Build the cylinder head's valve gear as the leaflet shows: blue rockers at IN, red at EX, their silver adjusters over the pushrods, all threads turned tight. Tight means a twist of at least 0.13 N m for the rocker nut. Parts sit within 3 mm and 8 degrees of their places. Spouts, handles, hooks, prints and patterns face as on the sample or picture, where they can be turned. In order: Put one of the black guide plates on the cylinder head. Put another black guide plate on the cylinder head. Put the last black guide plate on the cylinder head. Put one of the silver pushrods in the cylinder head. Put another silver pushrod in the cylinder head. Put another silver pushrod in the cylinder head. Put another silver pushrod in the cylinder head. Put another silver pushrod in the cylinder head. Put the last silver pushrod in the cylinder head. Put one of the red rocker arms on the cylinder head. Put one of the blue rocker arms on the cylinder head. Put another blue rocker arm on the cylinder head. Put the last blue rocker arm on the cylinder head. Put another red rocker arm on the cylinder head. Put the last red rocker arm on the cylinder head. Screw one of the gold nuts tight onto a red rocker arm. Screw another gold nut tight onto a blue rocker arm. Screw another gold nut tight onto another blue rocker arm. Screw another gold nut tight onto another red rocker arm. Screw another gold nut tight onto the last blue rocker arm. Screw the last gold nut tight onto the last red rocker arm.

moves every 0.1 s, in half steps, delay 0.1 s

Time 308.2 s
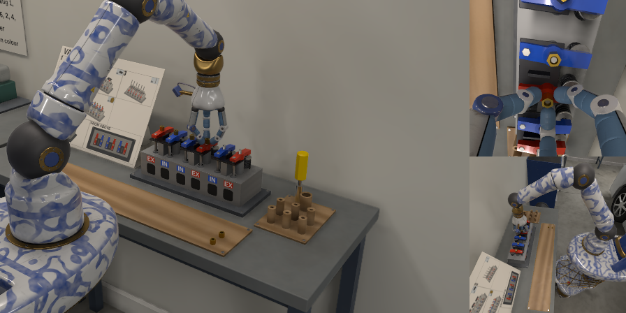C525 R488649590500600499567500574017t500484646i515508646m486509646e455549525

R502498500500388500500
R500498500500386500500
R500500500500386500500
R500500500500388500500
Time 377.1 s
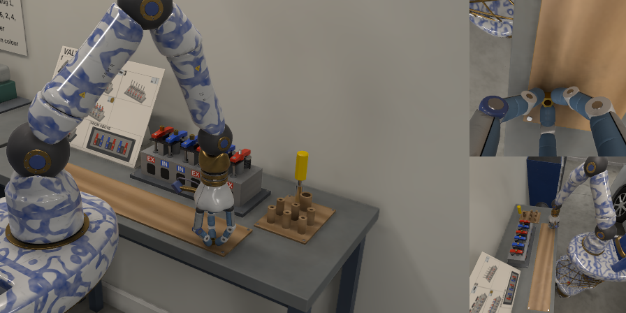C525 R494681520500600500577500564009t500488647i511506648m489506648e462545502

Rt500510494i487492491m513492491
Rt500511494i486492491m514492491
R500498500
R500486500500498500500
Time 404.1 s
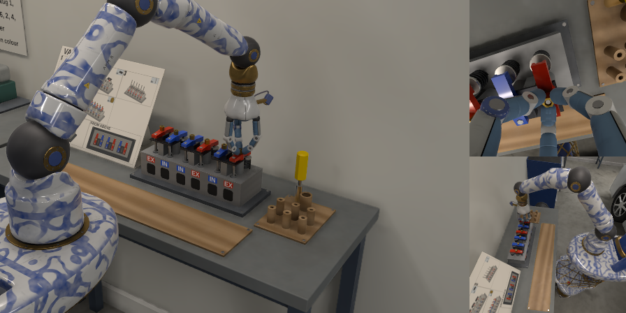C525 R510650576500600500518500402007t500489647i511505646m491506646e451551531

R502500500500516500500t500530478i464482467m533476467
R500498500500516500500
R500498500500516500500
R500498500500514500500
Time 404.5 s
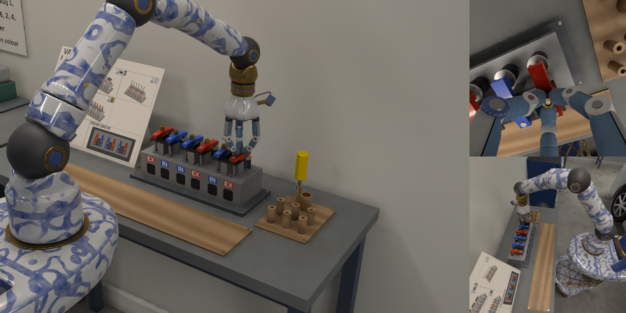C525 R510650576500600500506500400005t500490646i511504646m492506646e451551532

R502498500500514500500
R502498500500514500500i463484467
R502498500500514500500
R502498500500514500500
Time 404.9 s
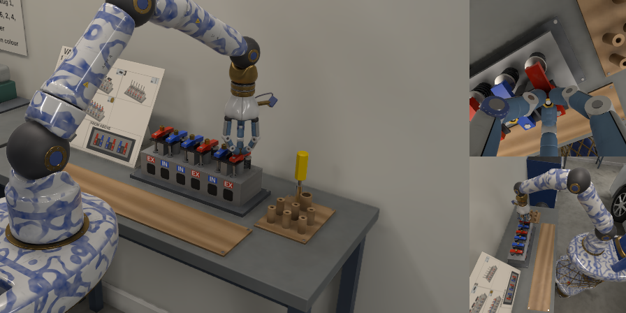C525 R510650576500600500496500400005t500490646i511504646m492507646e450552532

R500498500500514500500m531474467
R500498500500514498500
R500498500500512498500
R502498500500512500500
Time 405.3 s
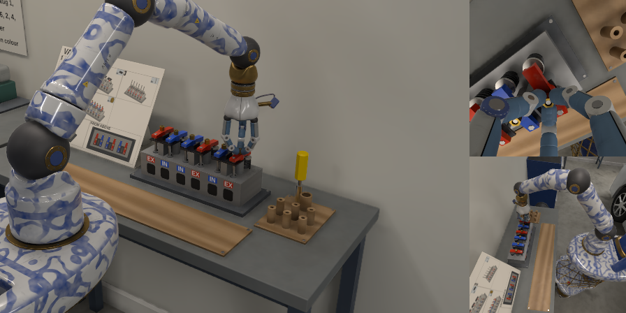C525 R510650576500600499486500401005t500490646i511504646m492506646e450552533

R502498500500512500500e504500496
R500498500500512500500
R500498500500510500500
R502498500500510500500
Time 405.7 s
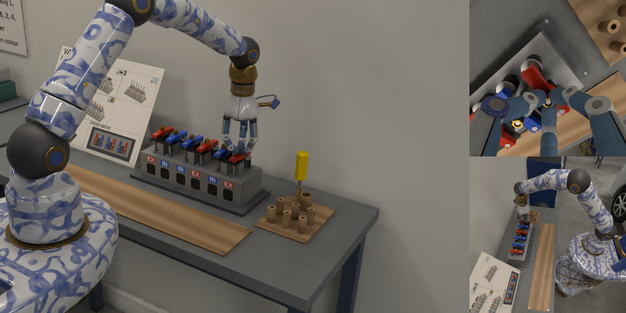C525 R510650576500600499478499402005t500490646i511504646m492507646e450552533

R502498498500510500500t501530479i462485467m530473468
R500498498500510500500
R500498500500510500500
R500498500500510500500
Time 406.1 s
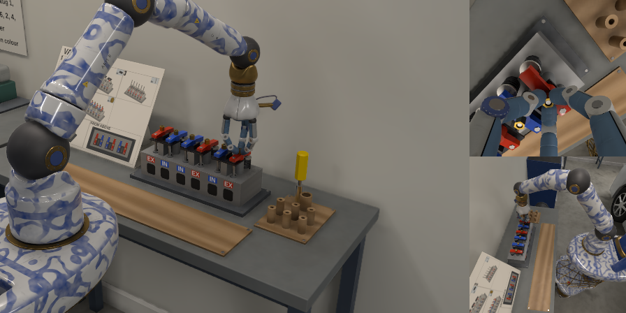C525 R510650576500600499471499404005t500490646i511504646m492507646e450552533

hold
hold
hold
hold
R500498498500506500500t501530478i462486466m530472467
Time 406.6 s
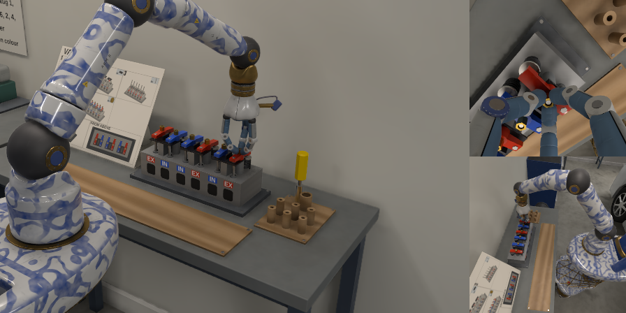C525 R510650576500600499468499405005t500490646i511504646m492507646e450552533

R500498498500512500500t501530478
R500498500500512500500t501530478
R500498500500512500500t501530478
R500498500500512500500t501530478i461486466m529472467
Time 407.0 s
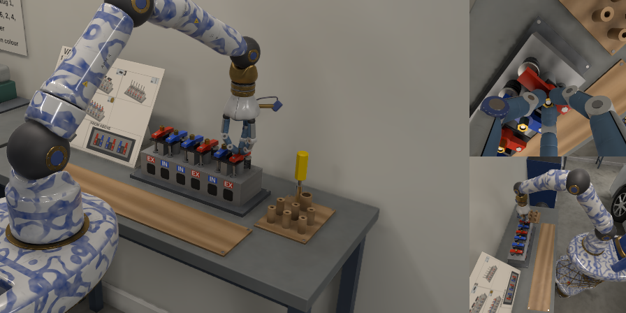C525 R510650576500600499461499408005t500490646i511504646m492507646e449552534

R500498500500510498500t501530478i461487466m529471467
R500498500500508498500t501530479
R500498500500508500500t501530479
Rt501530479
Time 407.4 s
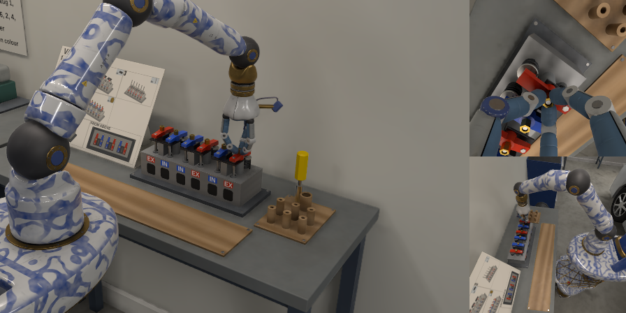C525 R510650576500600499456499410005t500490646i511505646m492506646e449552534

Rt501530479
Rt501530479
Rt501530479
Rt501530479
Rt501530479i461487466
Rt501530479m529470467
Rt501530479
Rt501530479
Rt502530479
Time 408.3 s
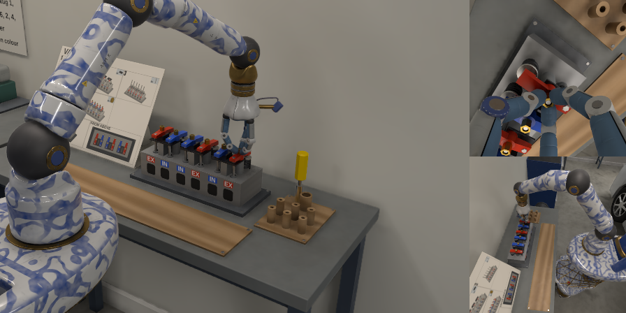C525 R510650576500600499456499410005t500490646i510505646m492506646e449552534

Rt501523485i468487475m526477475
Rt500508496i488496494m509491494
Rt500499500i500501500m499500500
Rt500499500i501501500m499500500
Rt500499500m498500500
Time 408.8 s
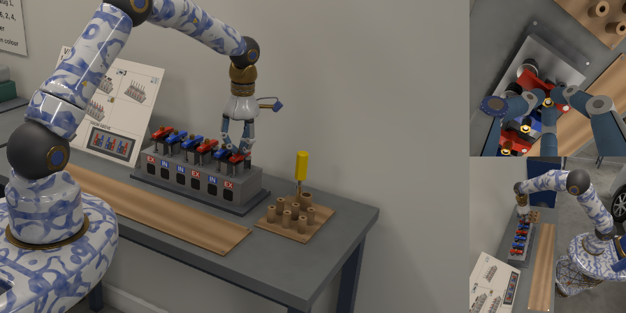C525 R510649576500600499455499411010t500487647i513505646m490508646e449552534

Rt500498499i501501499m498500499
Rt500495499i504503499m494502499
Rt500492500i506505500m492503500
hold
Rt500497501i502503501m496501501
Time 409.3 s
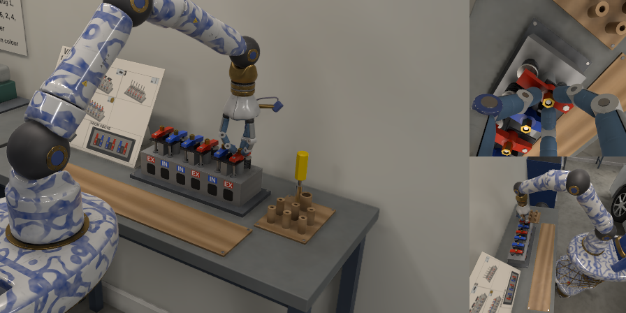C525 R510649576500600499455499411022t500481646i517509646m484510646e449552534

hold
hold
R500486498t500494500i505503500m495503500
R498470496500496500500t500488500i510506500m490506500
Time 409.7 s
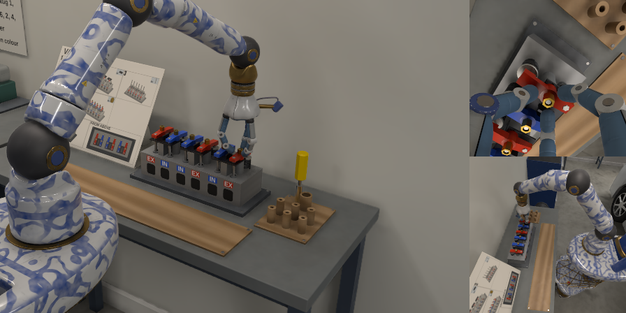C525 R510648576500600499455499411027t500478647i519511646m481511647e449552534

R493464487500476500500
R484466475500450500500
R475462458500422500500
R470458448500402500500
